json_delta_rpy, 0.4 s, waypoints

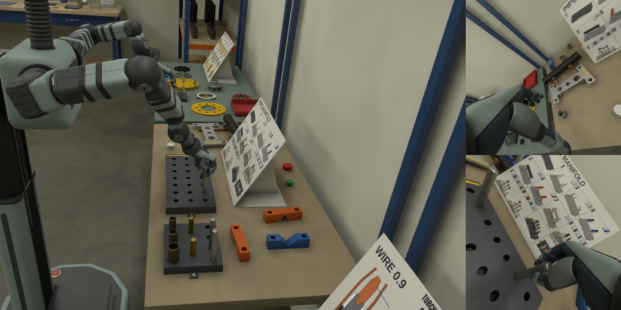R 548 -71 108, 2 0 -100, 97 24 2, 9, tips 13 28 104, 20 50 106, 4 49 105, -8 36 47. L 411 430 252, 0 0 -100, -91 -42 0, 81, tips 13 10 103, 18 -89 104, 3 -89 105, -11 -90 102. Base. Camera 400 -1251 808, 18 87 -46, 98 -16 8

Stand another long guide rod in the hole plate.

{"right": {"position": {"x": -0.6, "y": -0.1, "z": 0.5}, "rotation": {"roll": 0.0, "pitch": 0.7, "yaw": -0.1}, "grip": 0.28, "thumb": {"thumb_x": -0.1, "thumb_y": -7.0, "thumb_z": -0.6}, "index": {"index_x": 0.3, "index_y": 8.2, "index_z": -0.6}, "middle": {"middle_x": -0.1, "middle_y": 9.8, "middle_z": -0.6}, "ring": {"ring_x": 0.0, "ring_y": -1.0, "ring_z": 3.0}}, "left": {"position": {"x": 0.3, "y": -0.2, "z": -0.3}}, "base": {"forward": 0.0, "left": -0.1, "turn_left": 0.0}}
